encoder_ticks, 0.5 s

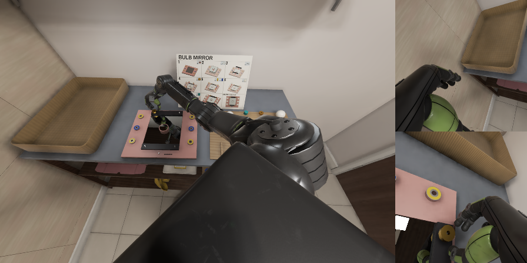R joints 49 19 -17 49 42 -61 -27, 665 -264 43, 0 0 -100, 91 41 0, 32, tips 15 23 124, 24 71 125, 6 71 125, -10 40 66, -21 39 60. L joints 114 62 -73 111 86 -97 48, 442 273 450, 0 0 -100, -100 0 0, 96, tips 15 12 123, 21 -106 124, 4 -106 125, -13 -107 122, -28 -104 102. Torso joints 460. Base. Head -44 55. Camera 76 -50 618, 41 -40 -82, -69 -72 0
2602,2259,1849,2608,2520,1352,1736,32,15,23,124,24,71,125,6,71,125,-10,40,66,-21,39,60,3349,2755,1214,3313,3032,942,2594,96,15,12,123,21,-106,124,4,-106,125,-13,-107,122,-28,-104,102,460,0,0,2048,1547,2675

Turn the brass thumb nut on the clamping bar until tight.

2526,2266,1841,2761,2483,1314,1827,32,16,23,124,23,71,126,7,71,125,-10,40,67,-21,39,59,3350,2754,1214,3313,3032,942,2595,96,15,12,123,21,-106,124,4,-106,125,-13,-107,122,-28,-104,102,460,0,0,2048,1549,2674
